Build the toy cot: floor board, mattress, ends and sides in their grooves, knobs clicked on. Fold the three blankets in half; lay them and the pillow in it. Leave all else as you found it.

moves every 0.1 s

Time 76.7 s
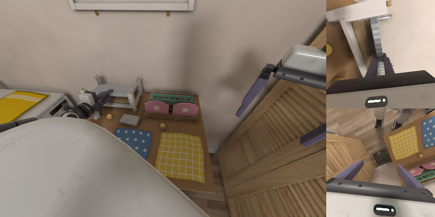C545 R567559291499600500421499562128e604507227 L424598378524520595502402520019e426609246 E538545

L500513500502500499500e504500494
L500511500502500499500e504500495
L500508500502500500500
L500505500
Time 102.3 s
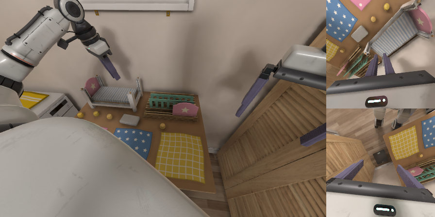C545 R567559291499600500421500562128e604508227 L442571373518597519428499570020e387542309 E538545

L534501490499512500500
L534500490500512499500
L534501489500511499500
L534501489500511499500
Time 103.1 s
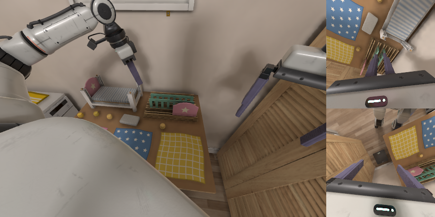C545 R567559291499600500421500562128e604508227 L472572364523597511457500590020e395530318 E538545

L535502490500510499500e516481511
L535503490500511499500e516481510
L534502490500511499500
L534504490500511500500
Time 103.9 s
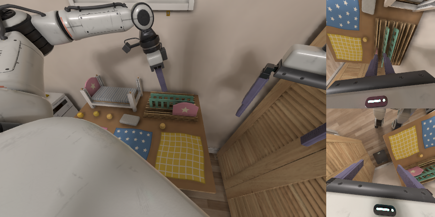C545 R567559291499600500421500562128e604507227 L502576355525597503488500599020e413516328 E538545

L533507491500511499500
L532508492500510499500e526490508
L531508492500509500500e527492508
L530510493501508500500e527496508
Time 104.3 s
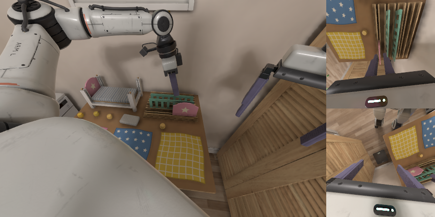C545 R567559291499600500421500562128e604508227 L516580352525597499503500600020e425513332 E538545

L531515493500507499500e527499507
L531519494500505499500
L523523495500504499500
L514525497500503499500
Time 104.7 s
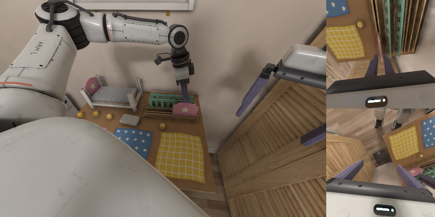C545 R567559291499600500421499562128e604507227 L527588349525597497511501599020e437514335 E538545

L507526499
L503524500
L501519500
L500513500
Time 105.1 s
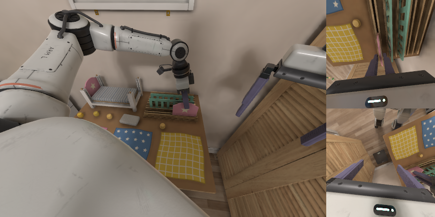C545 R567559291499600500421499562128e604507227 L529598349526597497511500599020e439518337 E538545

L499507500
hold
hold
hold
L500499500501500500480
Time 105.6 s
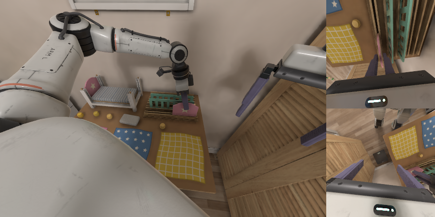C545 R567559291499600500421499562128e604507227 L529599349526597497511500599020e439519337 E538545

hold
L500500500
hold
hold
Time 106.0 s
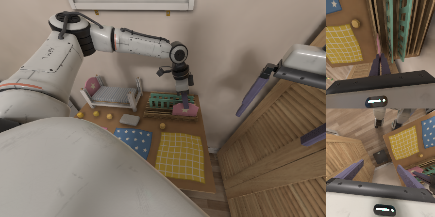C545 R567559291499600500421499562128e604507227 L529599349526597498511499599005e439518337 E538545

hold
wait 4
L500496499
L500491499e501495499
L500485500e500491498
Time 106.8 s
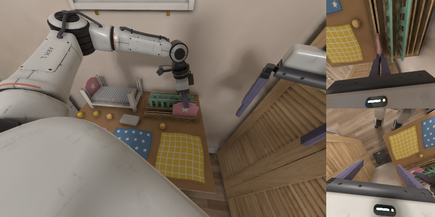C545 R567559291499600500421500562128e604507227 L529598349526597498511499599005e439517337 E538545

L500480500
L499474500499497500500
L498469501500495500500
L494467503500493500500
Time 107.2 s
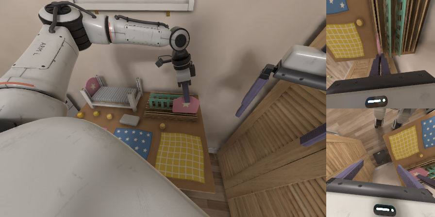C545 R567559291499600500421500562128e604508227 L528587349526596498508500600005e437514336 E538545

L490467504500492501500e491485493
L487470506500491500500
L485473506500491500500
L485479506499490500500
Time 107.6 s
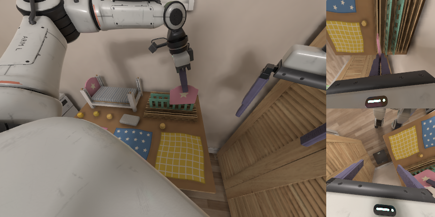C545 R567559291499600500421499562128e604508227 L523573351526596502494500600005e432509333 E538545

L486485507499489501500
L486489507500489501500
L484490507501488500500
L483491508500488500500
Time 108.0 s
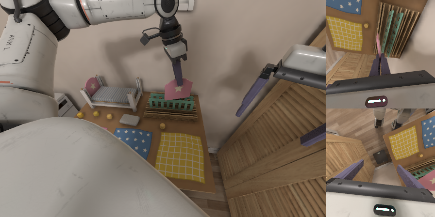C545 R567559291499600500421499562128e604508227 L517568354525597505479500598005e427508331 E538545

L483491509500488500500
L483492509500487500500e490497495
L482492509500487500500e489497494
L481492510500488501500
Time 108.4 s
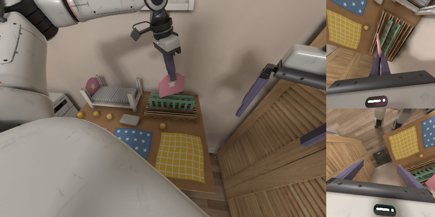C545 R567559291499600500421499562128e604508227 L509563358524596511459500591005e421507329 E538545

L481493510500488501500
L481495510500488500500
L480496510500488500500
L480496511500488500500
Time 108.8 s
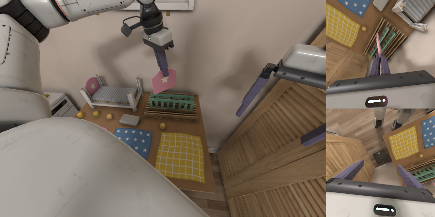C545 R567559291499600500421499562128e604507227 L500561363521597515442500582005e416508327 E538545

L480496511500487500500
L480497510500487501500
L480499510500488501500e491501496
L480499511500488500500e490502495
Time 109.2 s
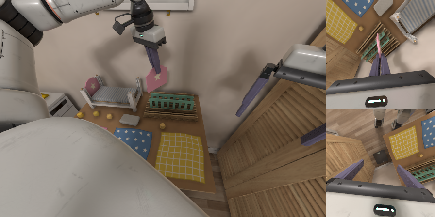C545 R567559291499600500421499562128e604508227 L491560367518597519428500569005e412510325 E538545

L480499511500488500500e490504496
L479500511500488500500e492505497
L479500512500487500500
L478501512500487501500
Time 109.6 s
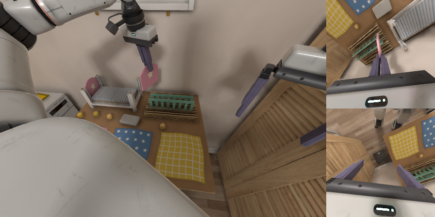C545 R567559291499600500421499562128e604508227 L482560372514597521416500554005e408512324 E538545

L477501513500488501500
L477501513500488500500
L478500512500487500500
L478501511501487500500
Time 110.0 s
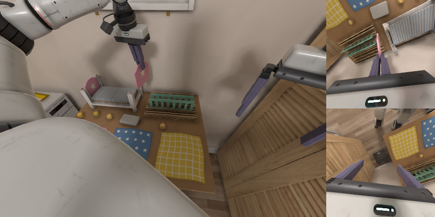C545 R567559291499600500421499562128e604508227 L472560378510597524407500537005e405515323 E538545

L478501510501488501500
L479502509500488500500
L481503508500488500500
L484506506500490500500
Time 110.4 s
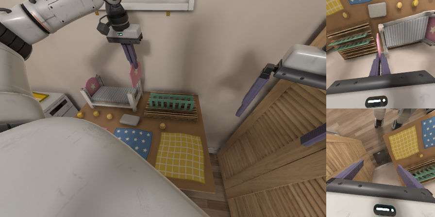C545 R567559291499600500421499562128e604508227 L463561382505597525402500519005e402518322 E538545

L488508504500493500500
L492510502500496501500
L495509501500497501500
L497505500
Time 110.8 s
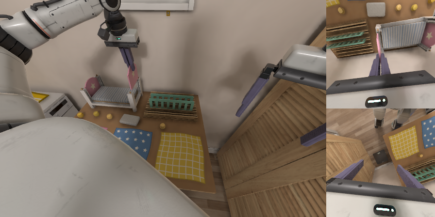C545 R567559291499600500421499562128e604508227 L459565383502597526401499511005e400521321 E538545

hold
L500500500
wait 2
L500501500
L499503500
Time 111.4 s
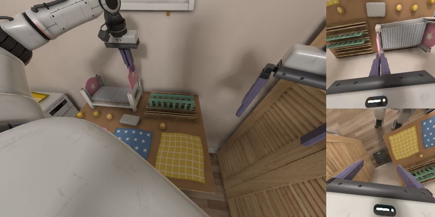C545 R567559291499600500421499562128e604508227 L458566383502597526401499511005e400521321 E538545

L499505500
L499505500
L500505499
L500506499
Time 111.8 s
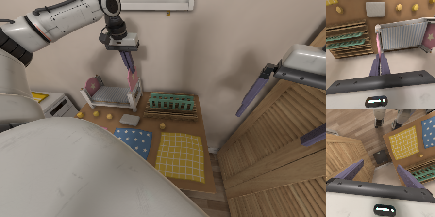C545 R567559291499600500421499562128e604508227 L458568383502597526401499511005e400522321 E538545

L500506500
L500506500500500499500
L500506500
L500505500
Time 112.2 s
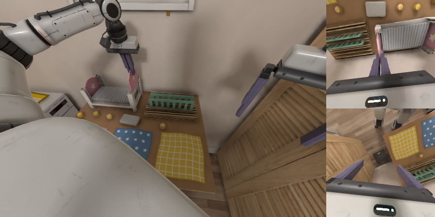C545 R567559291499600500421500562128e604508227 L458571383503597526401500511005e399523320 E538545

L500505500
L500506500
L500506500
L500506500
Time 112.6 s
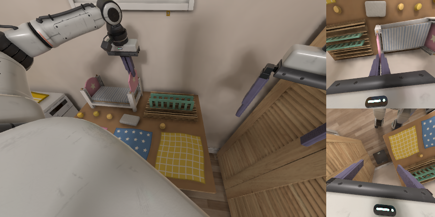C545 R567559291499600500421499562128e604508227 L458573383503597526401500511005e398524320 E538545

L500505500
L500505500
L500505500
L500506500
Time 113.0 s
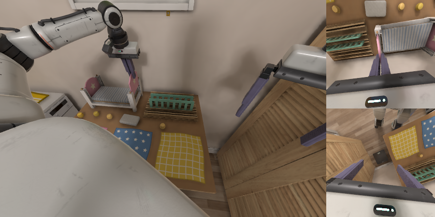C545 R567559291499600500421499562128e604508227 L458576383503597526401500511005e398525320 E538545

L500506500
L500506500
L500505500
L500505500
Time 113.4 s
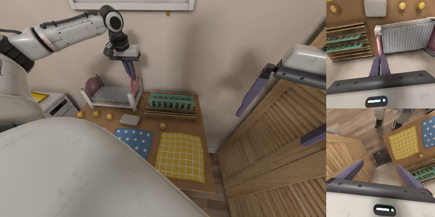C545 R567559291499600500421499562128e604508227 L458578383503597526401500511005e398526320 E538545

L500506500
L500506500
L500505500
L500505500
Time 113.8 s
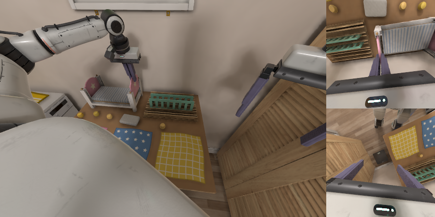C545 R567559291499600500421499562128e604508227 L458581383503597526401500511005e398527320 E538545

L500506500
L500506500
L500506500
L500506500
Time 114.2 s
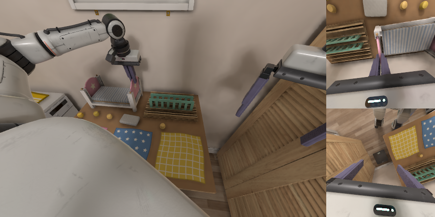C545 R567559291499600500421499562128e604508227 L458583383503597526401500511005e397528320 E538545

L500505500
L500505500
L500506500
L500506500
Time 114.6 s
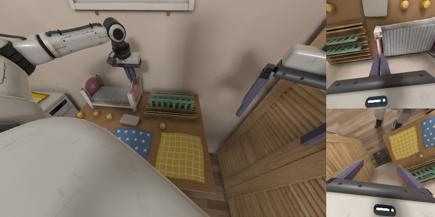C545 R567559291499600500421499562128e604508227 L458586383503597526401500511005e397528320 E538545

L500506500
L500506500
L500505500
L500505500
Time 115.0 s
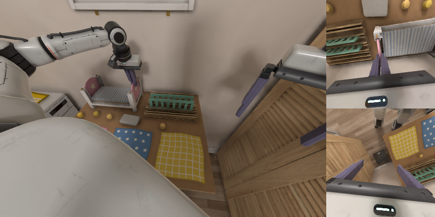C545 R567559291499600500421499562128e604508227 L458588383503597526401500512005e397529320 E538545

L500505500
L500505500e500505501
hold
hold
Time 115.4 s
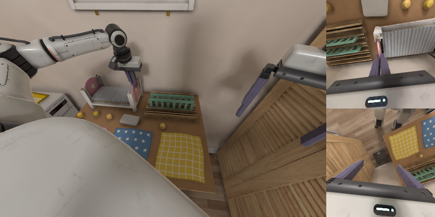C545 R567559291499600500421499562128e604508227 L458590383503596526401500511005e397530320 E538545

hold
L500501500500500500515
hold
hold
hold
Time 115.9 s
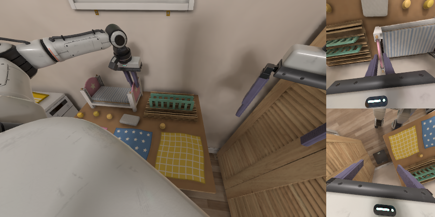C545 R567559291499600500421499562128e604507227 L458590383503597526401500511020e397530320 E538545

hold
hold
L500494500
L500487499
L500480499500500500503
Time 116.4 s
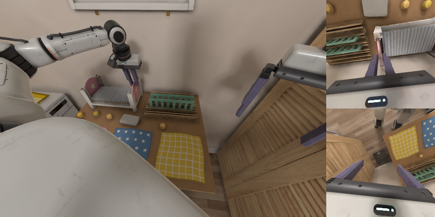C545 R567559291499600500421500562128e604507227 L458587383503596526401500511020e397530320 E538545

L499476498501500500506
L500479496502500500500
L502485495504500500506
L508492492506500499500
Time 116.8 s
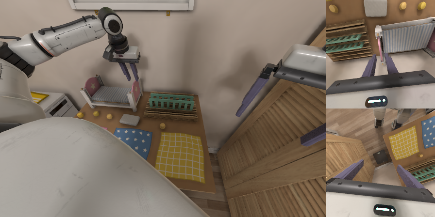C545 R567559291499600500421499562128e604507227 L459578381504595531401500511032e396529319 E538545

L514499488508500499506
L521501484509500499500
L527501482509500499506
L532502480509500499500
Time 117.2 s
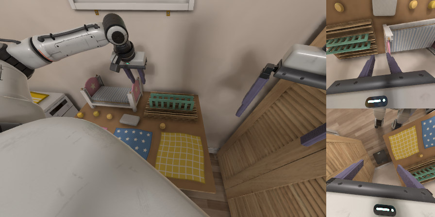C545 R567559291499600500421500562128e604508227 L469578374505590544401500511044e396530319 E538545

L534503479509500499506
L533503481509500499500
L531503483509500498500e519484512
L528505485508500498500
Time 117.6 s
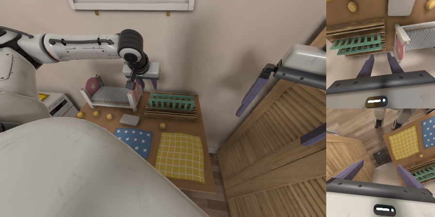C545 R567559291499600500421500562128e604508227 L483580366506582556401500511050e403525324 E538545

L527506486507500499500
L527511486506501499500
L528513486506501499503
L528516487506500499500
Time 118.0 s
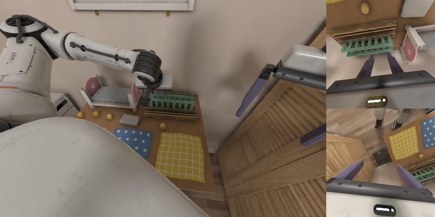C545 R567559291499600500421500562128e604508227 L495585360507576564401500511050e416520331 E538545

L527518488506500499500e541494515
L524520490506500499500e542497512
L521521492507500499500
L517522495506500499500
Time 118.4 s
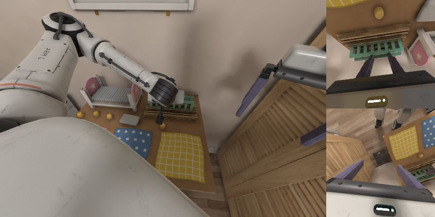C545 R567559291499600500421500562128e604507227 L506593356508569572401500511053e435519337 E538545

L514523498505501499500
L509522502505501499500
L506520505
L504516505502500500500e510507502
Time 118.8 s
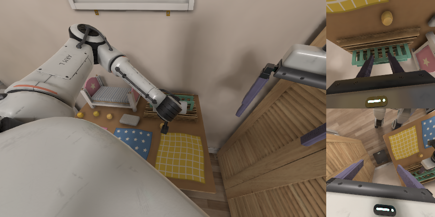C545 R567559291499600500421500562128e604507227 L509603357508565576401500511053e445525339 E538545

L503510504
L501505502
hold
hold
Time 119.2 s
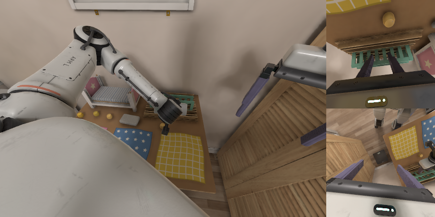C545 R567559291499600500421500562128e604507227 L510605358508564576401500511053e447526339 E538545

hold
hold
L500501502
L501502503
L501503504
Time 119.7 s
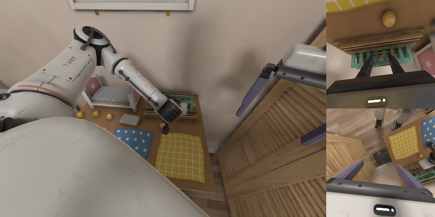C545 R567559291499600500421499562128e604507227 L510605358508564576401500511053e446526339 E538545

L501504504
L500504504e496506501
L500504504e496506501
L500504505e495507501
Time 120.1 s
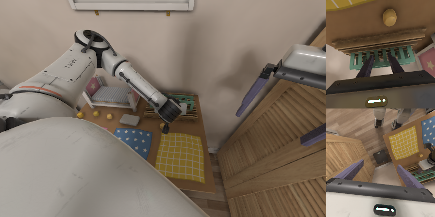C545 R567559291499600500421499562128e604508227 L510607360508564576401500511053e446528339 E538545

L501504504e496507501
L501503504
L500503505
L500504505
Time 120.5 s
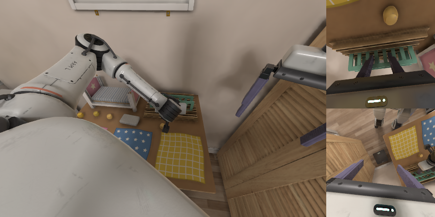C545 R567559291499600500421499562128e604508227 L510609363508564576401500511053e444530340 E538545

L500504504
L501504504
L501504504
L500503504
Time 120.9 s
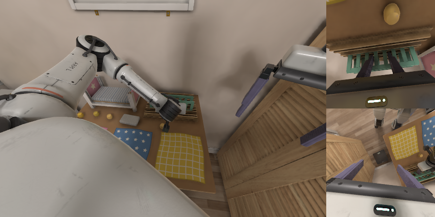C545 R567559291499600500421499562128e604508227 L510611364508564576401500511053e444531340 E538545

L500503504
L500502503
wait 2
L500500500500500500460
L500500500500500500460
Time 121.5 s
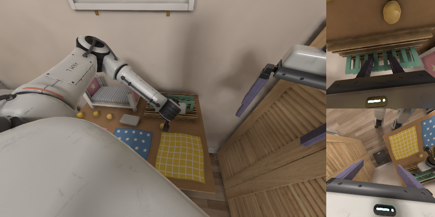C545 R567559291499600500421499562128e604508227 L510611365508564576401500511053e444531340 E538545

L500500500500500500460
hold
L500500500500500500490
L500500500500500500490
L500500500500500500490
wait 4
L500497500
